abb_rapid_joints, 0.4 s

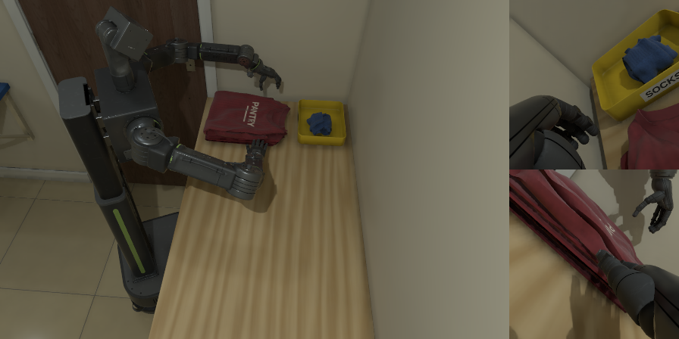R joints 77 39 -121 99 -17 -4 91, 480 -43 16, 13 27 -96, 43 85 29, 25, tips 47 87 62, 22 121 81, 4 129 86, -15 122 82, -33 104 70. L joints 65 45 -67 78 58 -51 22, 662 252 139, 7 -1 -100, -97 22 -7, 61, tips 13 -2 104, 18 -76 106, 3 -76 105, -11 -77 103, -23 -78 91. Torso joints 747. Base. Camera 86 -1098 1265, 23 61 -76, 94 -34 1
T_ROB_R: MoveAbsJ [76.9,38.8,-120.6,98.6,-17.3,-4.5,91.4], vmax, fine, tool0;
T_ROB_R: g_MoveTo 25.2;
T_ROB_R: Set_thumb [46.9,87.1,62.1];
T_ROB_R: Set_index [22.4,121.1,81.0];
T_ROB_R: Set_middle [4.0,128.7,85.7];
T_ROB_R: Set_ring [-15.0,121.7,81.7];
T_ROB_R: Set_little [-33.3,104.4,70.4];
T_ROB_L: MoveAbsJ [64.7,45.0,-67.2,78.3,57.6,-51.5,21.9], vmax, fine, tool0;
T_ROB_L: g_MoveTo 61.5;
T_ROB_L: Set_thumb [12.8,-2.0,104.4];
T_ROB_L: Set_index [17.7,-76.0,105.5];
T_ROB_L: Set_middle [3.2,-76.0,105.4];
T_ROB_L: Set_ring [-10.8,-76.5,102.6];
T_ROB_L: Set_little [-22.9,-77.9,90.6];
Set_torso [747.2];
Set_base [0.0,0.0,0.0];

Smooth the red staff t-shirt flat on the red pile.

T_ROB_R: MoveAbsJ [77.5,34.1,-120.6,94.6,-15.4,-4.5,92.3], vmax, fine, tool0;
T_ROB_R: Set_thumb [46.9,87.0,62.2];
T_ROB_R: Set_index [22.5,121.4,80.6];
T_ROB_R: Set_middle [3.1,128.6,85.7];
T_ROB_R: Set_little [-33.8,103.9,70.3];
T_ROB_L: Set_thumb [12.9,-2.9,104.3];
T_ROB_L: Set_index [17.7,-75.9,105.5];
T_ROB_L: Set_middle [3.2,-75.8,105.3];
T_ROB_L: Set_ring [-10.7,-75.9,102.5];
T_ROB_L: Set_little [-22.8,-78.0,90.8];
Set_base [-0.1,0.0,0.0];
